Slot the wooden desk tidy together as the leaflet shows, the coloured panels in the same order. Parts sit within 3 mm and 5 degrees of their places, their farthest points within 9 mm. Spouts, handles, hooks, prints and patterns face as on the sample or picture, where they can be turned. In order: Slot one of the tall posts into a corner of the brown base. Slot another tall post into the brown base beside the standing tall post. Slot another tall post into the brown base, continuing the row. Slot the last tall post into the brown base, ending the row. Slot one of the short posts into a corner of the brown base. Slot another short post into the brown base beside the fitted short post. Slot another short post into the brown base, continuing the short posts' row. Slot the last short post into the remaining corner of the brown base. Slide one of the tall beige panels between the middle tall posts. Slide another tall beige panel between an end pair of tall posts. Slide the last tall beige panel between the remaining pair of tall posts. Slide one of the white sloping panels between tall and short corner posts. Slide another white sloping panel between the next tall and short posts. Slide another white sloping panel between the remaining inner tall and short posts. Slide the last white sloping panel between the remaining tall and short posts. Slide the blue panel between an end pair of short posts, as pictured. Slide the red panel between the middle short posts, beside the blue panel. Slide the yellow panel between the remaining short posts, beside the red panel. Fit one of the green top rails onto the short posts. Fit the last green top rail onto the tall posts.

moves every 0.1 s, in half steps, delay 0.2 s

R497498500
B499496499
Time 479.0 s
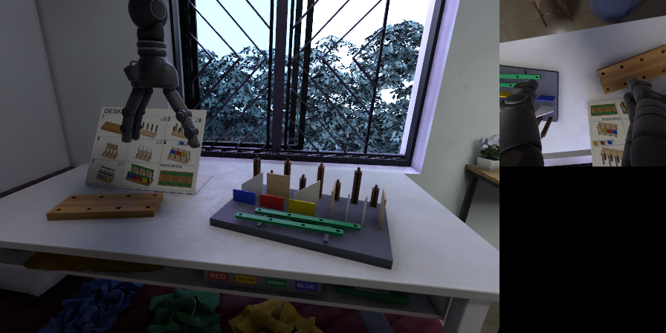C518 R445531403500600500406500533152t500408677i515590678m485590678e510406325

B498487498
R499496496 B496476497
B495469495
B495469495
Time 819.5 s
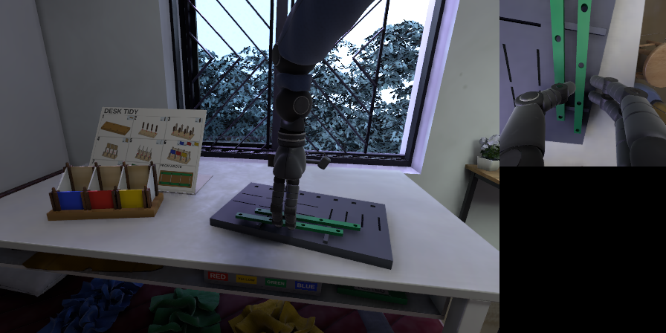C518 R521576389500600501470501405024t500476676i515522678m485522678e539442292

R492496488
hold
hold
hold
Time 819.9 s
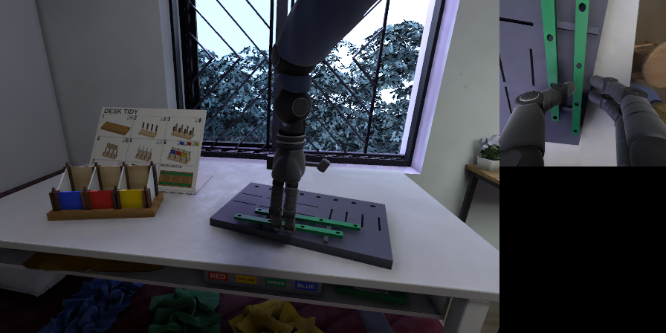C518 R520576387500600501470501405024t500476676i515522678m485522678e539442290

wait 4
R500500506499500498500
R502504511
R501506510
R500506506
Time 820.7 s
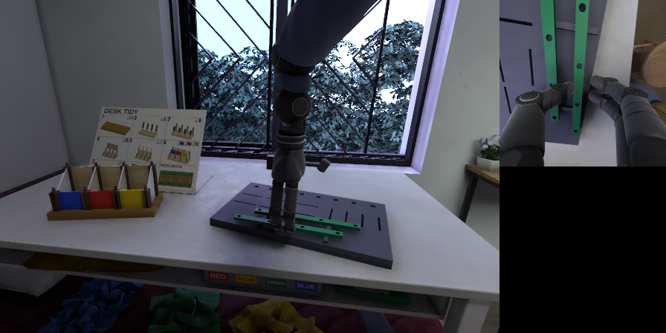C518 R521576388501600500470501405024t500476676i515522678m485522678e539442292

R498504501
R497500500
hold
Rt500503500i500495500m500497500
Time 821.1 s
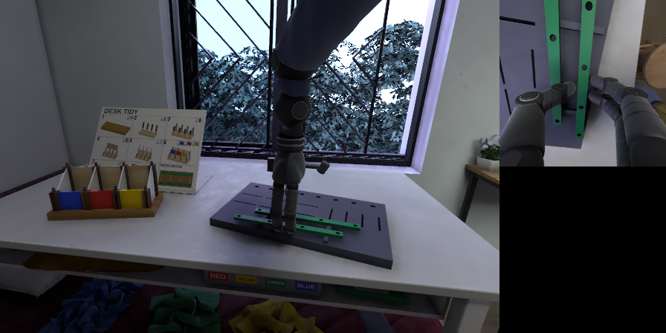C518 R521578389501600500470501405024t500476676i515522678m485522678e538443293

Rt500504500m500496500
Ri500495500
Rt500504501i500494500m500496501
Rt500501500i500498499m500496500
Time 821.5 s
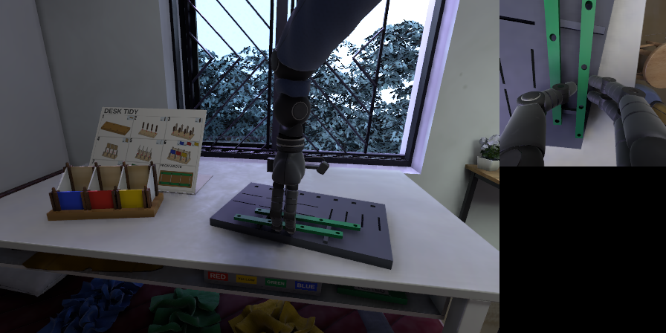C518 R521578389501600500470501405017t500479676i515518678m485519678e538443293

Rt500499500i500500499m500495500
Rt500503499i500497499m500498499
Rt500507498i500495499m500498499
R497496500t500509498i500494499m500498499
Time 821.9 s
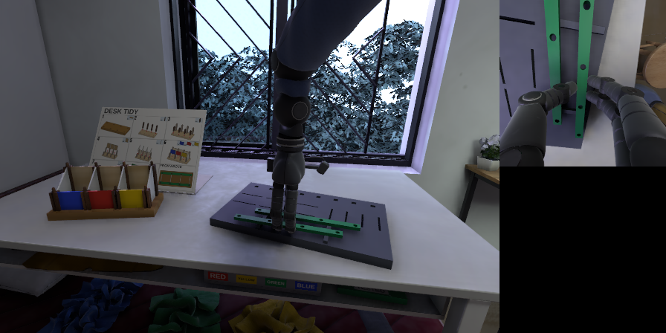C518 R521578389501600500470501405016t500478677i515517678m485516678e538443293

R496488498m500496498
R490476501t500506498i500494498
R470466505500498500500e496484511
R445460510500496500500
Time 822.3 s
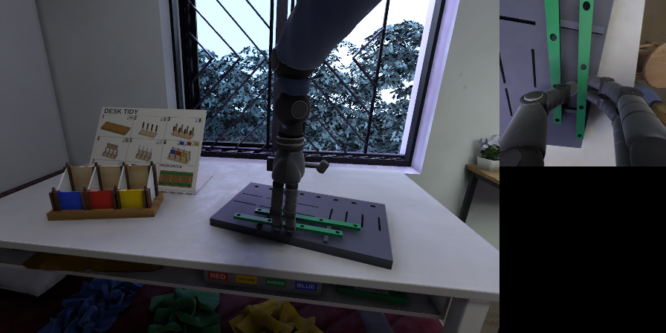C518 R520576389501600500470501405014t500481677i515517679m485517678e538442292

R419460517500492500500
R399466519500490500500
R391470524500490500500e485486553
R386476522498490501500e482484561
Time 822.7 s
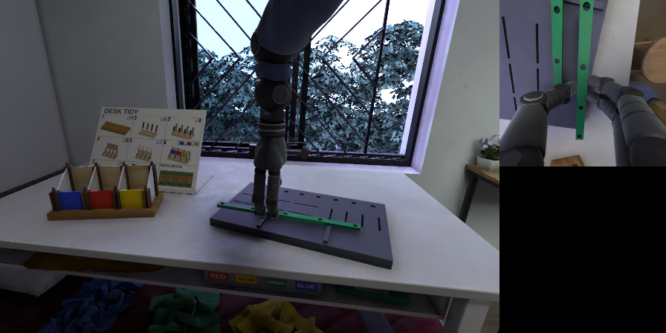C518 R505569392501600501474501403014t500480677i515517678m485517678e537439298

R389478522498490501500e480486562
R388478521498490501500e479488564
R389478522500490500500e476492566
R388478523500488500500e473490569
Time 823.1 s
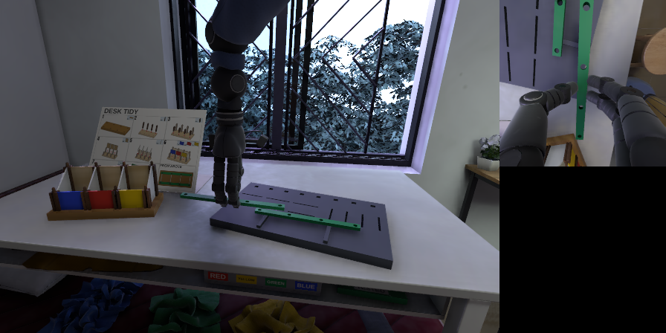C518 R482565397501600500482501402014t500480677i515517678m485517678e532435311

R389480522498488501500e468492573
R389480522498490501500e465490573
R386478522501490502500e459492575
R388478521501490502500e455494576
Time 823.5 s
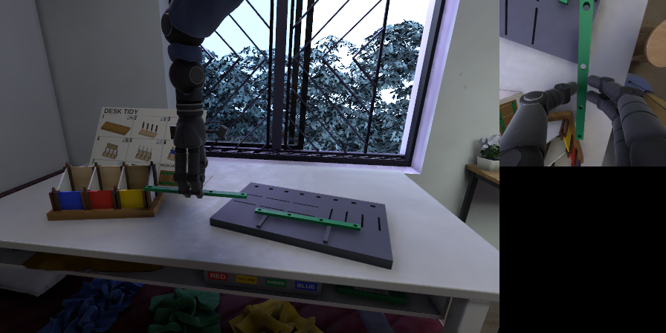C518 R459561401501600500490500401014t500480677i515517678m485517678e525432328

R388478521498490501500e452490576
R389480522498490501500e448492577
R389480522500488500500e448494574
R386478522501488502500e442494574
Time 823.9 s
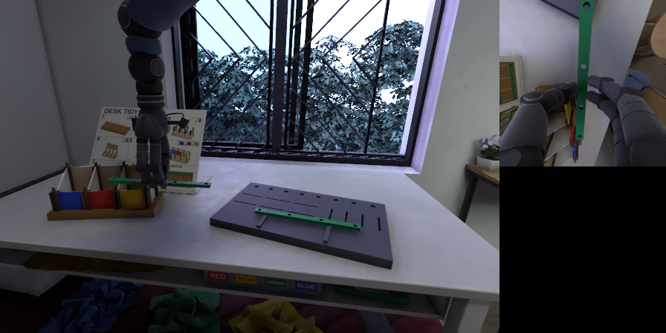C518 R436557406501600500497500400014t500480677i515517678m485517678e514429345

R387484519501490502500e432496575
R388488521500490500500e430496575
R398498520500490500500e434506568
R411512517500492503500e445518556
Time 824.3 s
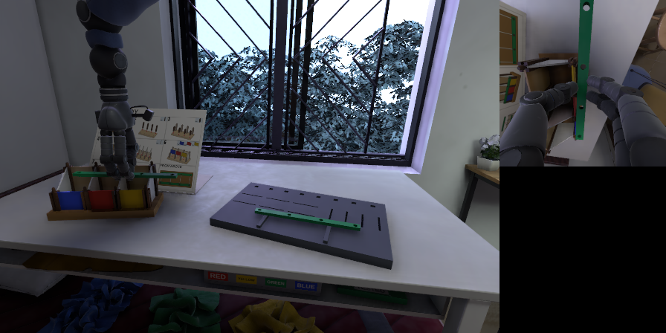C518 R410554411501600500506500400014t500480677i515517678m485517678e499427362

R435524511500494503500
R458530507
R477528501
R490520501
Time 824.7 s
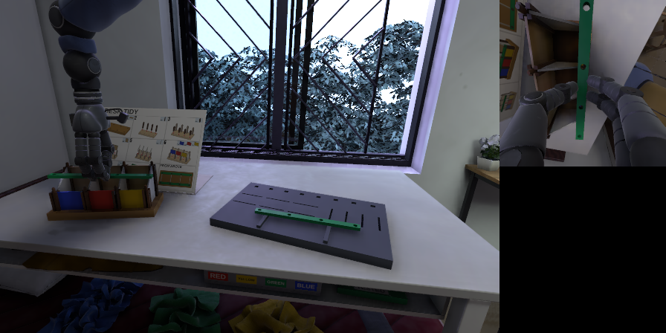C518 R398560413501600500510500400014t500480677i515517678m485517678e489431372

R496508501i500493497m500497499
hold
R497498497502498499500
hold
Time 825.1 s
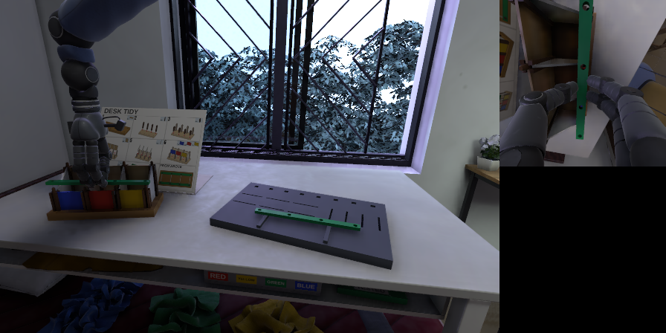C518 R397562414500600500509500400014t500480677i515516678m485517678e488433374

R497498500500500500500
hold
hold
R497496497
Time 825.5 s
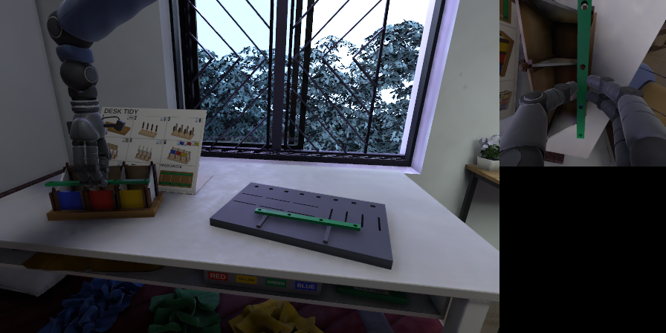C518 R397562414500600500510500401014t500480677i515516678m485517678e488433374

hold
hold
hold
R499500498502502499500
R499500496504504499500
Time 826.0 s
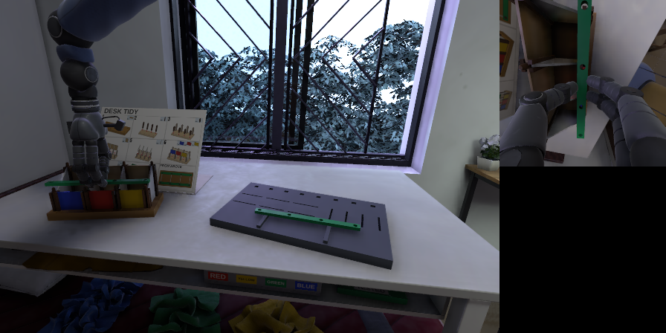C518 R397562414500600500510500400014t500480677i515516678m485517678e488433374

R498502494504504499500
R498502494504504499500
R497506497
R499508498
